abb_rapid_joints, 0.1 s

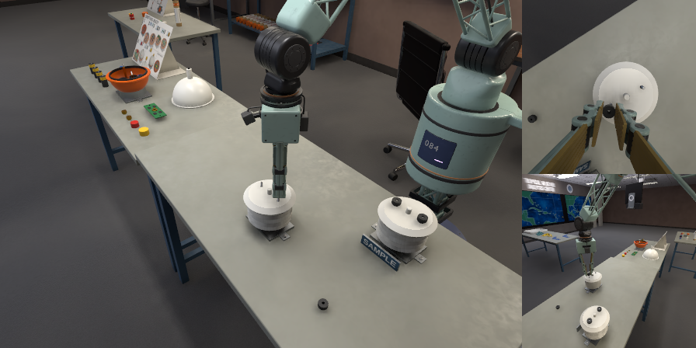R joints 3 42 95 1 43 35, 851 -40 169, 0 2 -100, -63 -78 -1, 22. Torso joints 157. Camera 1276 478 729, -46 -64 -61, -81 58 -1
MoveAbsJ [3.2,41.9,95.0,1.3,43.2,34.7], vmax, fine, tool0;
g_MoveTo 22.5;
Set_torso [157.1];

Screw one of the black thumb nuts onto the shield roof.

MoveAbsJ [3.1,41.9,95.0,0.3,43.2,35.3], vmax, fine, tool0;
g_MoveTo 17.4;
